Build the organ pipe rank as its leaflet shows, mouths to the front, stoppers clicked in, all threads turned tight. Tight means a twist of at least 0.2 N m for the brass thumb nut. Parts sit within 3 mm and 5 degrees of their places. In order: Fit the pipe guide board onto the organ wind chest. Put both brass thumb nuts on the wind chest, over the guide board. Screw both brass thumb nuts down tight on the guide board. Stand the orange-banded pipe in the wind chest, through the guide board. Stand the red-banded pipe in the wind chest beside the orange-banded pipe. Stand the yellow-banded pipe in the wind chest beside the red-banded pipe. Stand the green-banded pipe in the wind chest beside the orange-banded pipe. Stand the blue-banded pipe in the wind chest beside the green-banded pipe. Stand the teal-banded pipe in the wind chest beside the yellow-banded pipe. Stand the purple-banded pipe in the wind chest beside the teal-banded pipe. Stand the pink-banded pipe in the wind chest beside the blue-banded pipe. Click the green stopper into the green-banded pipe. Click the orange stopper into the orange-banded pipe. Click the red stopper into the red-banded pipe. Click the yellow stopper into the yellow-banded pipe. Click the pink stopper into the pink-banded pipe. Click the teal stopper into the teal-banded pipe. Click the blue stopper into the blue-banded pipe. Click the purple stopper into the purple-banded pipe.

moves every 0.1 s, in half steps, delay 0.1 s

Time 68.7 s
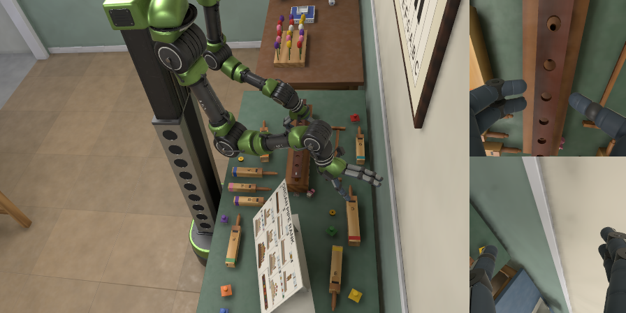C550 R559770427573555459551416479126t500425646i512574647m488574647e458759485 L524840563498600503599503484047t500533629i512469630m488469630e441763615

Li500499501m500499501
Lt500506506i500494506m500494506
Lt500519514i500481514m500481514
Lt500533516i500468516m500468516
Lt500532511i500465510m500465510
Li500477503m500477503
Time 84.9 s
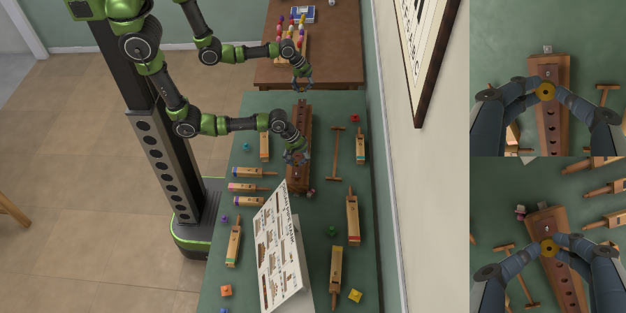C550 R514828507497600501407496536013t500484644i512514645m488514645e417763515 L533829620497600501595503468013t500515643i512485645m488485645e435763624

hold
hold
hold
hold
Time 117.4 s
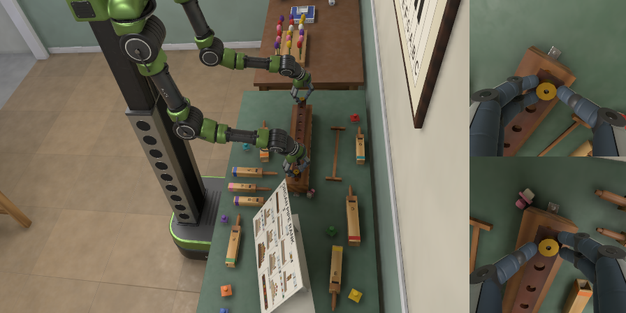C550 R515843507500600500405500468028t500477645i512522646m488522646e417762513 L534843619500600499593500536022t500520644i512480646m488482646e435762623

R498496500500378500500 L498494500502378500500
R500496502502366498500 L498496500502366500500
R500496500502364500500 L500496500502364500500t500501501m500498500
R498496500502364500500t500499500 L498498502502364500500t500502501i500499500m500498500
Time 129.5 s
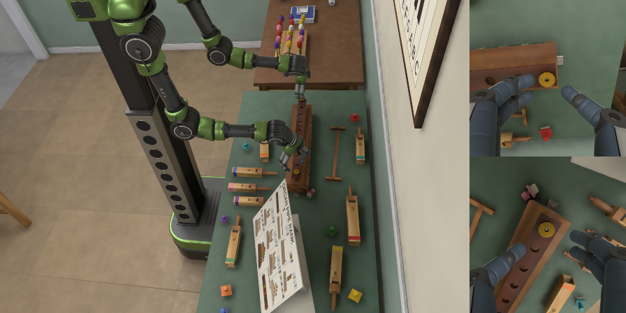C550 R513834511500600493414496449057t500463645i512536647m488536646e413763515 L534835619501600500534499594034t500526645i512475646m488475646e444760620

R485502533486426502500
R483504531486426502500
R483506531486426502500
R483506531486426502500
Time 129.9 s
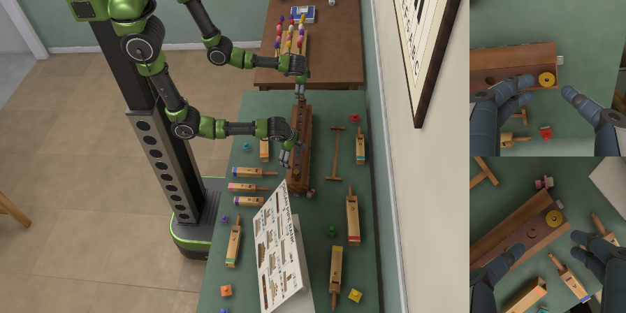C550 R511834516504599485439490421057t500462645i512537647m488537646e413763515 L534835620501600500534499594034t500526645i512475646m488475646e444760620

R483508531488428502500
R483508531488428502500
R483508531488428502500
R483508531488426502500
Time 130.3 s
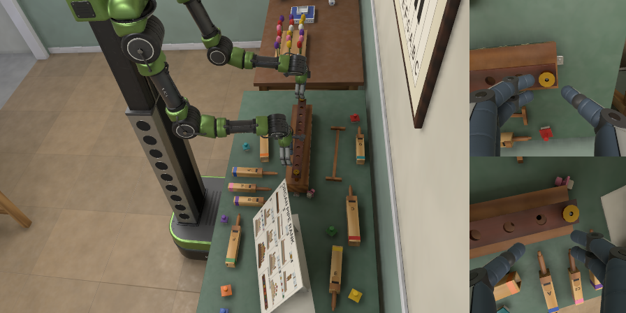C550 R508836521511597480483482403057t500462645i512537647m488537646e414763516 L534835620501600500534499594034t500526645i512475646m488475646e444760620

R481508532488426500500
R481510530486426500500
R481510530486426500500
R480510528486426502500
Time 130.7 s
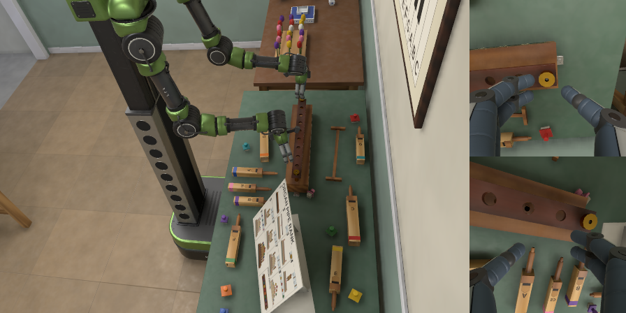C550 R506837526519596479520475405057t500462645i512537647m488537646e414763516 L534835620501600500534499594034t500526645i512475646m488475646e444760620

R483510529488428502500
R483510529488428502500
R483508529488428500500
R482508527488426500500
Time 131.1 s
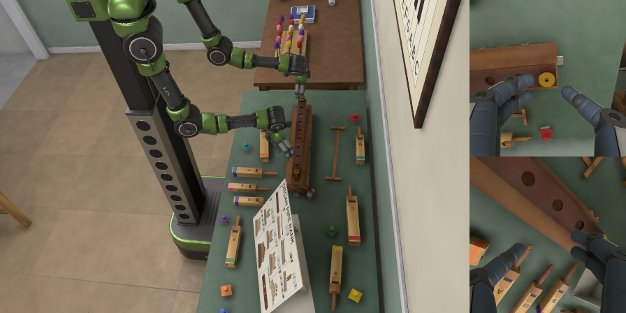C550 R503839531528594482561468428057t500462645i512537647m488537646e415763517 L534835620501600500534499594034t500526645i512475646m488475646e444760620

R480510528488426500500
R480510528488426502500
R482510527488426502500
R484510527488426502500
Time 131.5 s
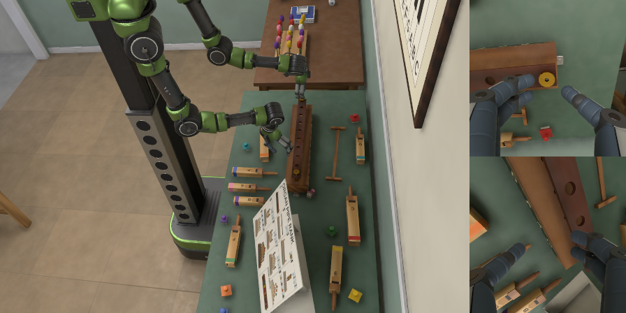C550 R501841536534593488584465458057t500462645i512537647m488537646e414763518 L534835620501600500534499594034t500526645i512475646m488475646e444760620

R485510529488428502500
R483510529488428502500
R483510529488426500500
R482510527488426500500
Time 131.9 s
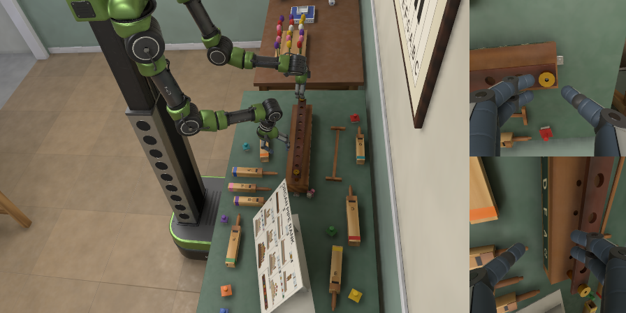C550 R498843541536593498593464505057t500462645i512537647m488537646e414763519 L534835620501600500534499594034t500526645i512475646m488475646e444760620

R482510527488426500500
R484510527488426502500
R485510529488426502500
R485510529488426502500
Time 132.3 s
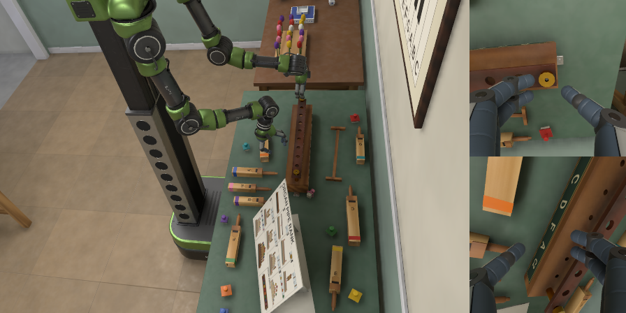C550 R496845546535593506584466541057t500462645i512537647m488537646e414763520 L534835620501600500534499594034t500526645i512475646m488475646e444760620

R485510529490426502500
R484510527490426500500
R484510527488428500500
R484510527488428500500
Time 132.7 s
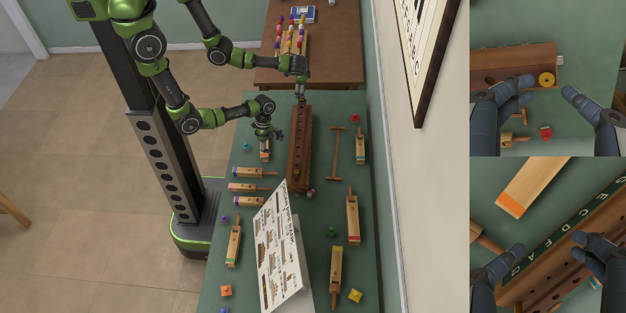C550 R494847551530594515559470575057t500462645i512537647m488537646e413763521 L534835620501600500534499594034t500526645i512475646m488475646e444760620

R486510527488428500500
R486510527488426500500
R485510529488426500500
R485508529488426500500
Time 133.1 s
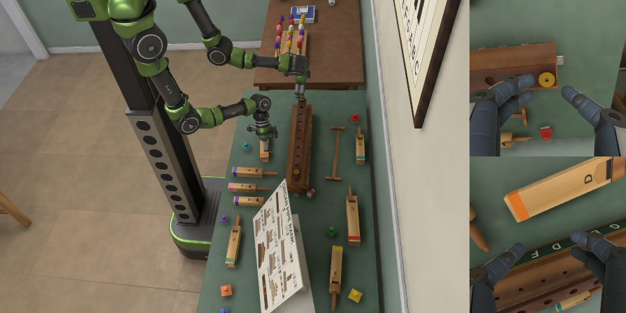C550 R491849555522596519522476595057t500462645i512537647m488537646e412763521 L534835620501600500534499594034t500526645i512475646m488475646e444760620

R485508529488426500500
R487506529488426500500
R487508529488426500500
R485506531488428500500
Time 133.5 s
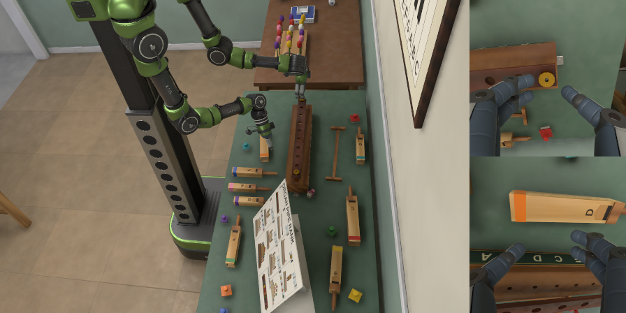C550 R489850560513597519479483596057t500462645i512537647m488537646e411763522 L534835620501600500534499594034t500526645i512475646m488475646e444760620

R485508529488428500500
R483506529488428500500
R485508529488426500500
R483508531488426498500
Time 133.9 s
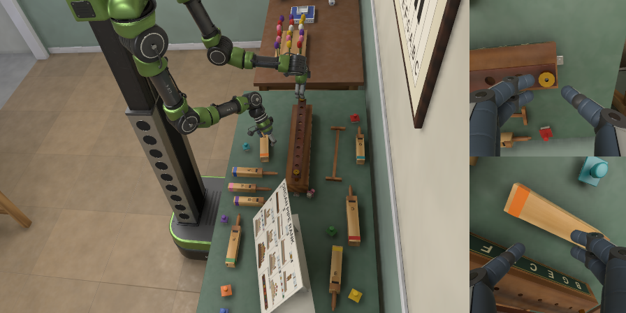C550 R486852566504599515437491577057t500462645i512537647m488537646e410763522 L534835620501600500534499594034t500526645i512475646m488475646e444760620

R485510529488426498500
R485510529488426498500
R485512529487428496500
R487512529487432496500
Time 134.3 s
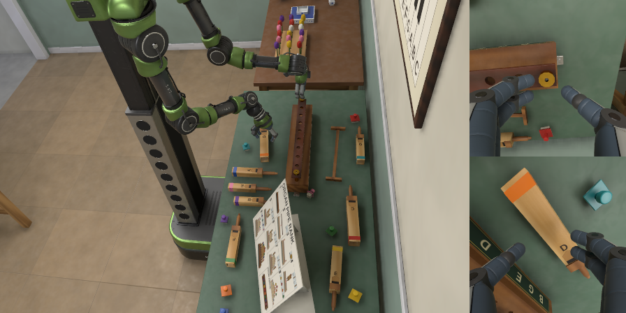C550 R484853570500600509412495548057t500462645i512537647m488537646e409763522 L534835620501600500534499594034t500526645i512475646m488475646e444760620

R486514525487438496500
R489514522489446496500
R491512518491454497500
R494508513496470499500
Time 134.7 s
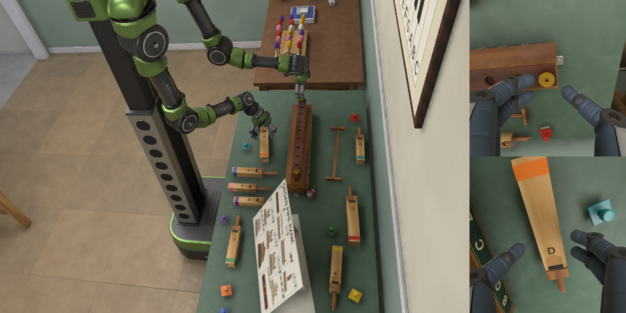C550 R482856575500600501401500514057t500462645i512537647m488537646e409763522 L534835620501600500534499594034t500526645i512475646m488475646e444760620

R497504507498484498500
R498500502
hold
hold
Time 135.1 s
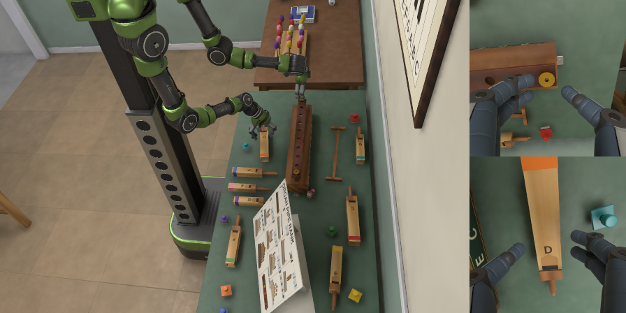C550 R482857576501600499400501504057t500462645i512537647m488537646e409763522 L534835620501600500534499594034t500526645i512475646m488475646e444760620

hold
hold
R500500498
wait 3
R498516498 L489484484498510502500t500505500i500495500m500495500
R498534498 L482466464499522504500t500512500i500488500m500488500
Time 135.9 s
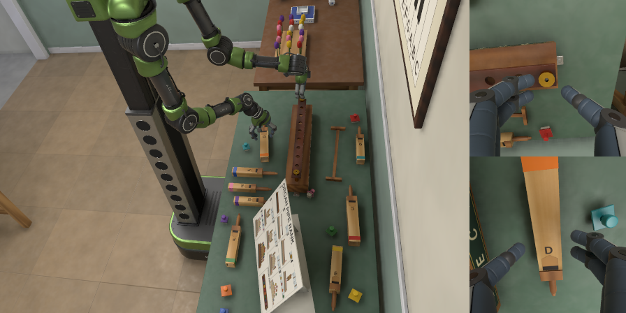C550 R482857576501600499400501504057t500462645i512537647m488537646e409763522 L534835620501600500534499594034t500526645i512475646m488475646e444760620

R498544498 L472446442499536506500
R498542500 L463432425501546506500
R498534500 L457418412499554508500
R498528498t500504500i500496500m500496500 L449408403499560508500
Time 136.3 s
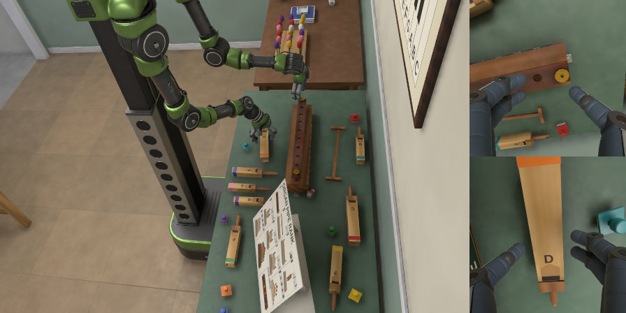C550 R482863576501600499400501504057t500462645i512537647m488537646e411763525 L530827612498600500549501587055t500537645i512465646m488464646e440761619

R498520500t500512500i500488500m500488500 L446402397499564508500
R498514498t500512500i500488500 L444400396499566506500
R498508500t500503500i500498500m500498500 L444402396499568506500
Rt500512497i500490498m500491498 L444400398497568507500
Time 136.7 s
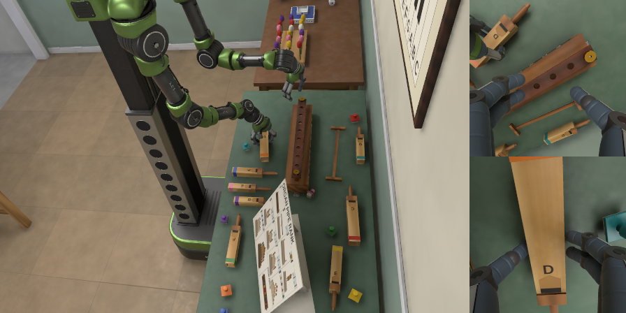C550 R482867576501600499400501504040t500471645i512529647m488528647e414762527 L522812595494600502577503564057t500538645i512463646m488463646e433762619

Rt500523491i500482495m500482495 L442400398497568507500
Rt500532485i500474491m500474491 L441400398497568505500
Rt500530486 L440402396496568503500
Rt500529487i500474491m500474491 L442406394494568501500
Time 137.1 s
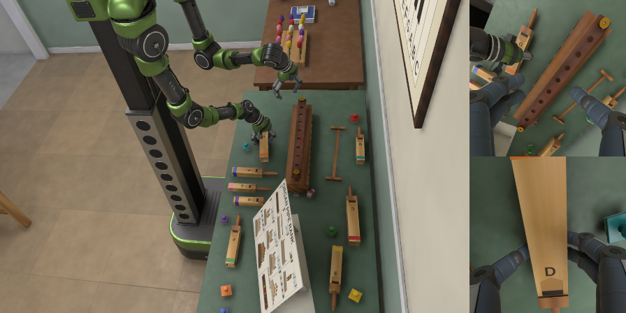C550 R482868576501600499400501504034t500475644i512526646m488526646e414762527 L512795578492600504595506529057t500538645i512463646m488463646e431763617

Rt500528488 L448422393494564501500
L456440394496558499500
R500492500 L466470404496548499500
R500486500 L475492421498536498500
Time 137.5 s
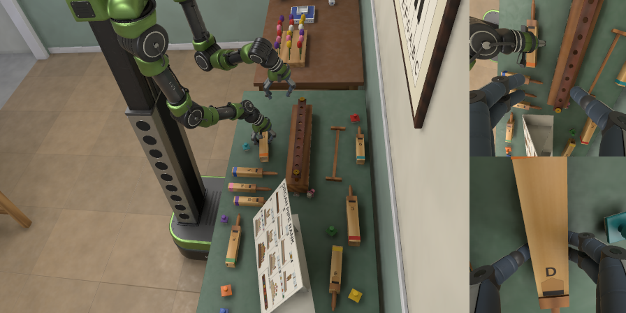C550 R482868576501600499400501504033t500476644i512526646m488526646e414762527 L504781560494600504599506492057t500538645i512463646m488463646e433762613

R498474498 L484506450498522498500
R498464498498498498500
R501440494484488488500
R506420489470476479500
